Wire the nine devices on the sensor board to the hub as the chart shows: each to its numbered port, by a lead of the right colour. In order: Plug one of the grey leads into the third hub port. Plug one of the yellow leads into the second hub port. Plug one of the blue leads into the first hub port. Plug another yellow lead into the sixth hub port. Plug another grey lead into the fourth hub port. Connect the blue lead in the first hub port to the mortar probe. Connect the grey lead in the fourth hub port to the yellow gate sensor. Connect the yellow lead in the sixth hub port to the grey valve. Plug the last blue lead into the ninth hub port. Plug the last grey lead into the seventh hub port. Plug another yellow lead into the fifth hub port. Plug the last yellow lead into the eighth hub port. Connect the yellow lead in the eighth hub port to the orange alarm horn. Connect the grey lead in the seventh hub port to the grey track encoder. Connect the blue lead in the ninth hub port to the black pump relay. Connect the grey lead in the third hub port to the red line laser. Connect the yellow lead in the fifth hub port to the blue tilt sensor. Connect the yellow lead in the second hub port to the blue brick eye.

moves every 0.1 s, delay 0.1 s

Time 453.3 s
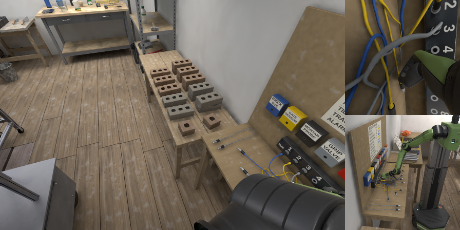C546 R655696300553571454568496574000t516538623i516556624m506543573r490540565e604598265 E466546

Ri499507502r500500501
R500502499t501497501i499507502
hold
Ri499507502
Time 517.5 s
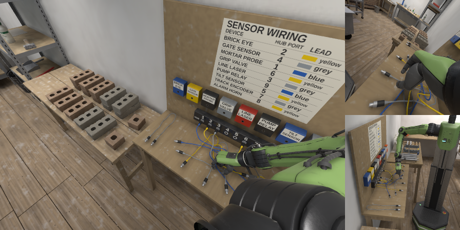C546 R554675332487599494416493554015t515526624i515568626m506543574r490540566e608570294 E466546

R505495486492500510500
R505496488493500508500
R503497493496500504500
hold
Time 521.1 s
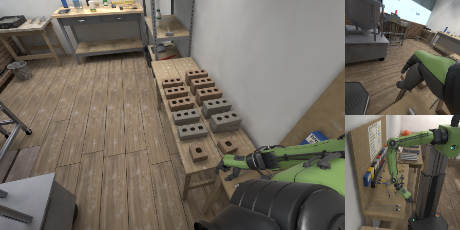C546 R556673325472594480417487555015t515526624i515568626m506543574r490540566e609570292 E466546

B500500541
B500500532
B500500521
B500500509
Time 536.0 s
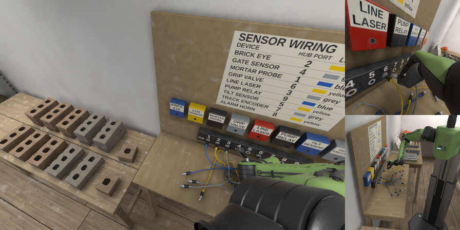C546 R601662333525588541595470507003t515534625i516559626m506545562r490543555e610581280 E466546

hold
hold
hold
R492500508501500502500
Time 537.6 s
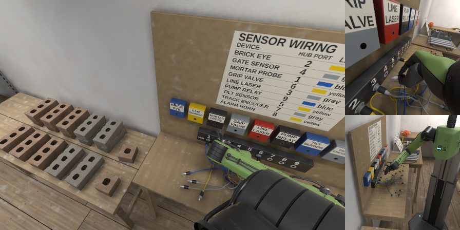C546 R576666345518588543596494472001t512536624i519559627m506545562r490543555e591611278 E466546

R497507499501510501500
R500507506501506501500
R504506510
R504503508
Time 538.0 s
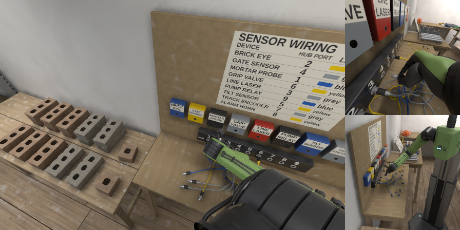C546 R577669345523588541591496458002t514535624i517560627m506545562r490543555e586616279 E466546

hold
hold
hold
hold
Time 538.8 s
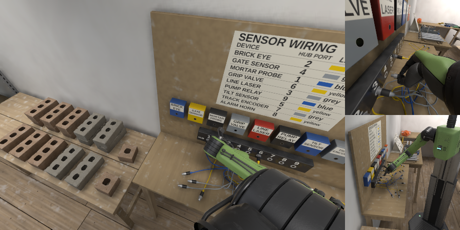C546 R577670347524588541591496458002t516535624i517560627m506545563r490543555e585616280 E466546

hold
hold
hold
hold
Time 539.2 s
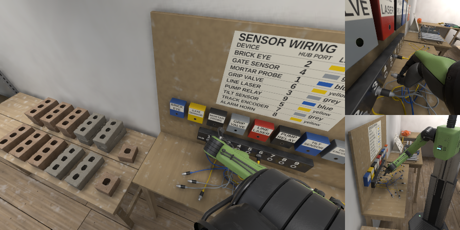C546 R577670347524588541591496458002t517535624i517560627m506545563r490543555e585616280 E466546

hold
hold
hold
hold
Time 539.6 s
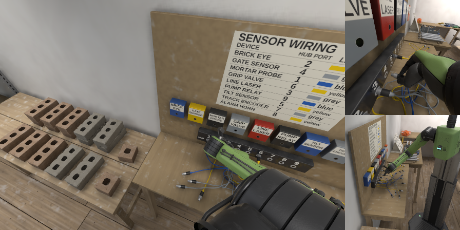C546 R577670347524588541591495458002t517535624i517560627m506545563r490543555e585616281 E466546

hold
R500501504499499500500
R501502507499498500500
R502501508
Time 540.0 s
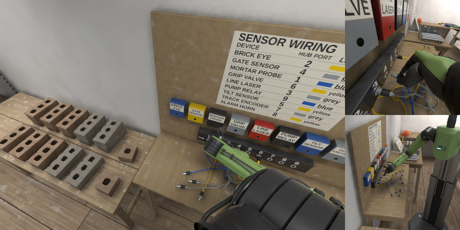C546 R577670347523588541591495458002t517535624i517560627m506545563r490543555e585616281 E466546

R502500507
R502500506
R502500505
R501499505
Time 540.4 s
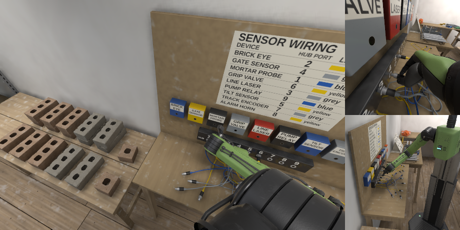C546 R578670350523588541591495460002t517535624i517560627m506545563r490543555e584616283 E466546

R500499505
R501500504t503519493i502479492
Rt503523491i503475490
Rt504526489i505472488
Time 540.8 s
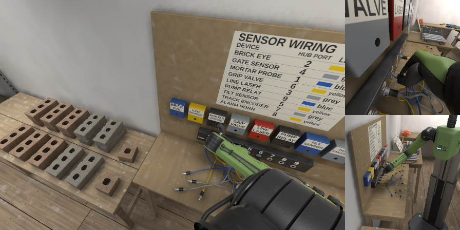C546 R579670352523588541591495459002t516535624i516560627m506545563r490543555e584616284 E466546

Rt505529486i506469485
Rt505532484i506466482
R500500501t506535482i508463480
hold
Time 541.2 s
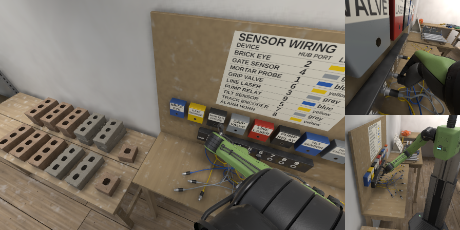C546 R579670352523588541591495459001t516536624i516559626m506545563r490543555e584616284 E466546

R501500504t505536481i508463479
R502500507
R503501509500500500500
R503501511
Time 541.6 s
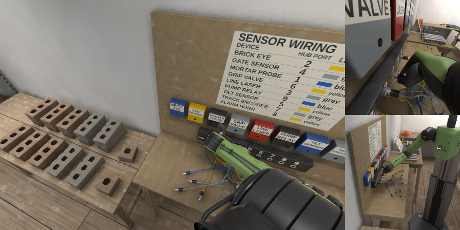C545 R579670353523588541591495459001t515536624i515560626m506545563r490543555e583616285 E466546

R503501512
R503502512
hold
Rt507533483i509460478
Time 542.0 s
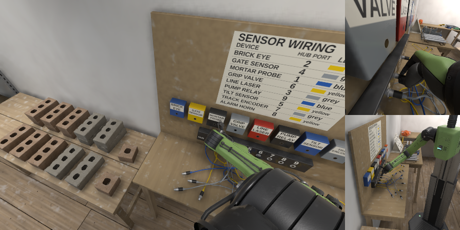C545 R580670356524588540591494459000t513537623i515560627m506545563r490543555e583616287 E466546

R501501505
R500500501
R500500499500499500500
R499500498
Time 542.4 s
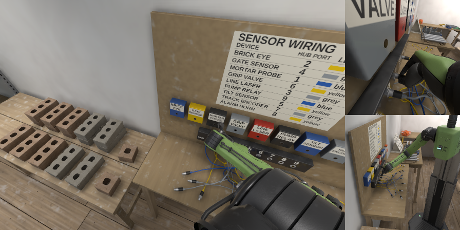C545 R580670355524588541591494459001t514537623i515560627m506545563r490543555e583616286 E466546

hold
Rt504531485i508463480
Rt504532484i508462479
Rt504534483i508461478
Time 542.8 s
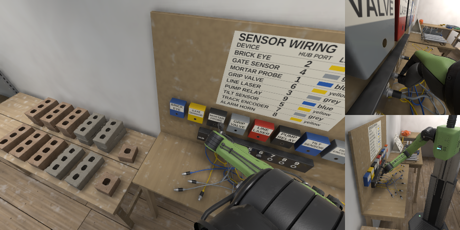C546 R579670354524588541591494459001t515537623i515560626m506545563r490543555e583616285 E466546

hold
Rt503531485i507464481
Rt502523490i505471487m500500499
hold
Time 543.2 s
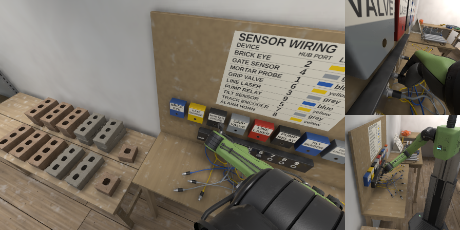C546 R579670354524588541591494459001t515537624i516560627m506545563r490543555e583616285 E466546

Rt503526489i506468485
R499499499t503530486i507465482
Rt503532485i507463481
Rt501519493i504479492
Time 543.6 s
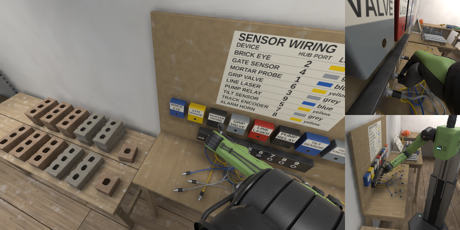C546 R579670354524588541591494459001t515536624i515560626m507545562r490543555e583616285 E466546

Rt500502500i500498500
Rt500499500i499502500
Rt500498500i499503500
Rt500497499i500503499
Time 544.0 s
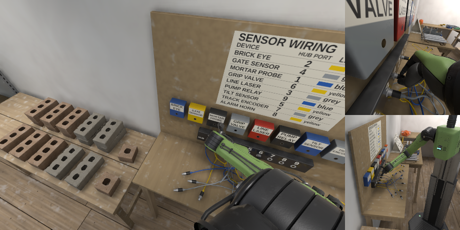C546 R579670354524588541591494459004t515534624i515562627m507545562r490543555e583616285 E466546

Rt500493500i500506499m500500502r500499502
Rt500492500i499506499m500497504r500498506
Ri499504499m500500506r500498508
Rm500500506r500498506
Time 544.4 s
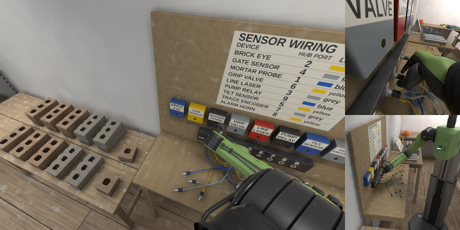C546 R579670354524588541591494460013t515527624i515568626m507543565r490541559e583616285 E466546

Ri500499500m500500506r500499505
R499496497m500500503
R496488492500500498500m500500502
R494482489500498498500m500500502
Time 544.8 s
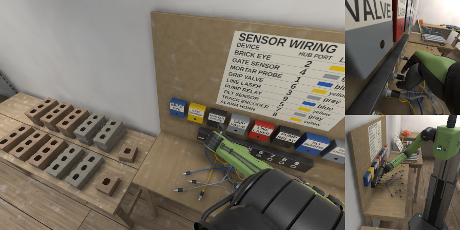C546 R579669352524588541591494460015t515526624i515568626m507543571r490540565e584616284 E466546

R493482489500492499500
R494485490499487499500m500500502
R494490490498484500500m500500502
R493494491498482500500
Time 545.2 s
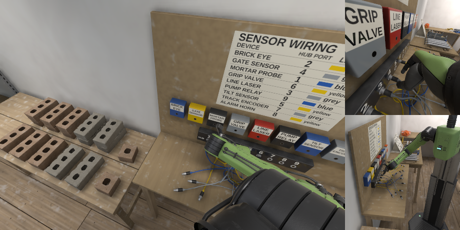C546 R576662348520588543596492473015t515526624i515568626m507543573r490540566e589612282 E466546

R490498492497482501500
R488500493497482502500
R487502494497482503500
R487503493497482503500
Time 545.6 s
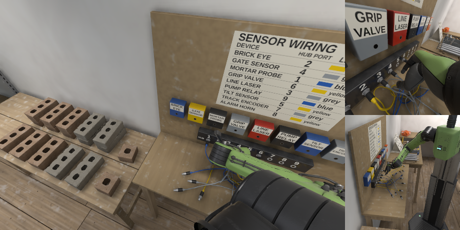C546 R571661345506590543600493500015t515526624i515568626m507543574r490540566e597606278 E466546

R486504493496482503500
R486505494496483503500
R487506495497485503500
R489505495498487503500
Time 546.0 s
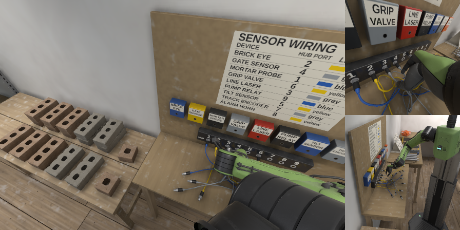C546 R564663342490592537596499529015t515526624i515568626m507543574r490540566e602599276 E466546

R491505495498489503500
R493504497498493502500
R496501499499497501500
hold
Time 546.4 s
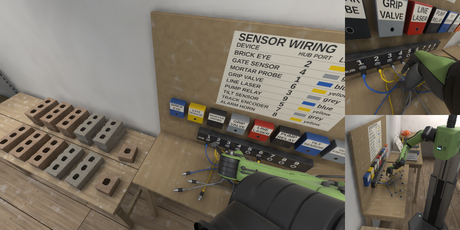C546 R561665340484593534592502539015t515526624i515568626m507543574r490540566e604597275 E466546

R500500500
R500500500500500500500
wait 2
B500500509
R500500500 B500500526
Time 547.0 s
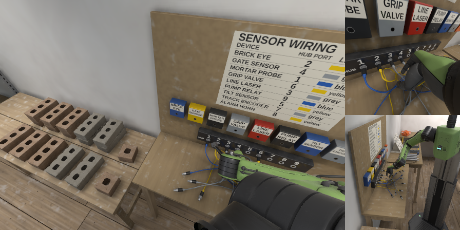C546 R561664340483593534592502539015t515526624i515568626m507543574r490540566e603596276 E466546

R499500500 B500500544
R498500501 B500500552
B500500551
B500500539
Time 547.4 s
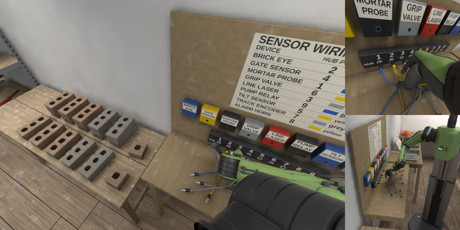C546 R561665340483593533592502539015t515526624i515568626m507543574r490540566e603597277 E466546

B500500521
hold
R502500499
R501500499
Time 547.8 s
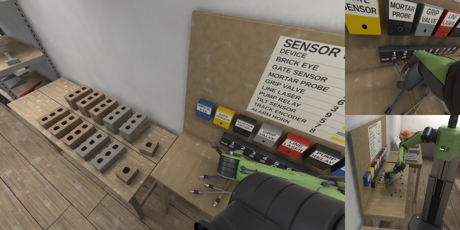C546 R561664340484593533592502539015t515526624i515568626m507543574r490540566e604597275 E466546

hold
hold
R497502499499496501500
R494505498499492502500
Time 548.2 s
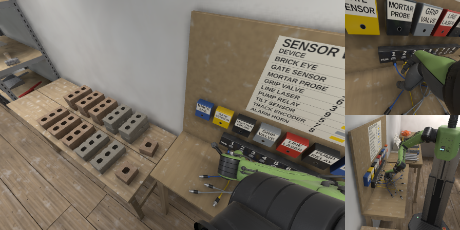C546 R561665340484593534592502539015t515526624i515568626m507543574r490540566e604596275 E466546

R492508497498489503500
R490510496497486504500
R488511495497484504500
R488511495497483504500
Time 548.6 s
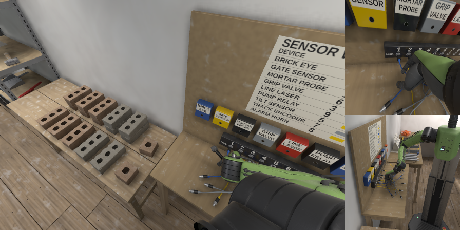C546 R558668339475593527584507553015t515526624i515568626m507543574r490540566e606594275 E466546

R489511495498483504500
R490511496498483505500
R491513495498483505500
R491513495499483505500
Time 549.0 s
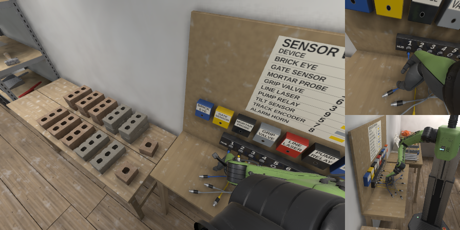C546 R552673336463592516567514572015t515526624i515568626m507543574r490540566e608590275 E466546

R493513495499483505500
R495513495500483505500
R497514496501483505500
R499515496502484505500
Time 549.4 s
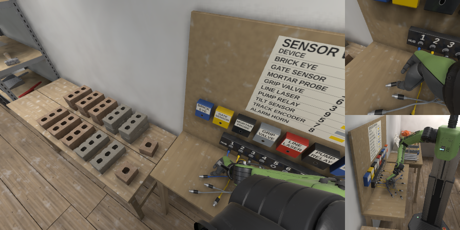C546 R549678334454589504545519587015t515526624i515568626m507543574r490540566e608589273 E466546

R500516495504484506500
R501515495505485506500
R502512496505488505500
R502509498505491504500
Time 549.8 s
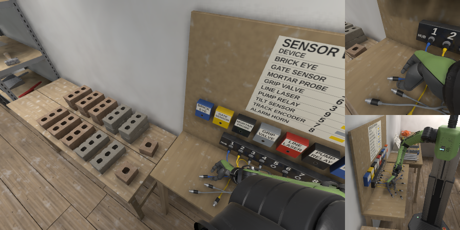C546 R549685331447585497521517596015t515526624i515568626m507543574r490540566e607592269 E466546

R501507499505493503500
R501506499504495502500
hold
hold
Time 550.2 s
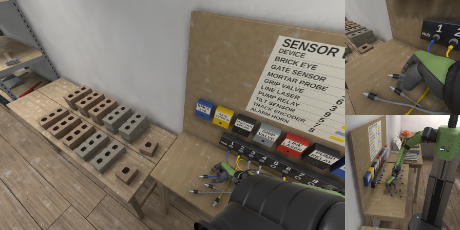C546 R549689331443582496509511599015t515526624i515568626m507543574r490540566e606596265 E466546

hold
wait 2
R499500499
hold
hold
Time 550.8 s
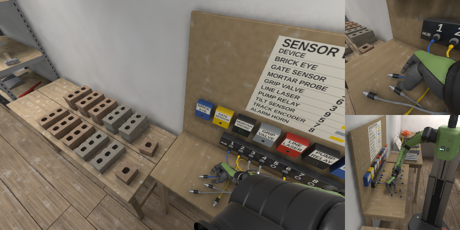C546 R549689330443582496509511599015t515526624i515568626m507543574r490540566e606596265 E466546

hold
R492503506503501500500
R485507511505502500500
R485512509506502500500
R489516505504502500500
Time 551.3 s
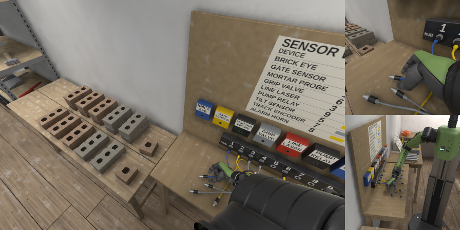C546 R546690333443582501511507599015t515526624i515568626m507543574r490540566e603601263 E466546

R493515502503502500500
R495511501
R498506500
R499502500
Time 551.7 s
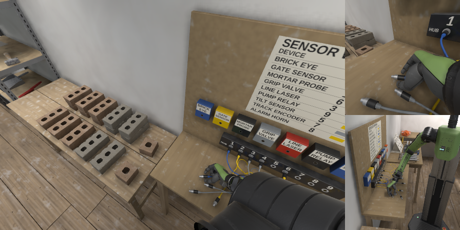C546 R543696334443582506513502599015t515526624i515568626m507543574r490540566e596610259 E466546

hold
hold
Rt500503501i500496500
Rt500504500i500495500
hold
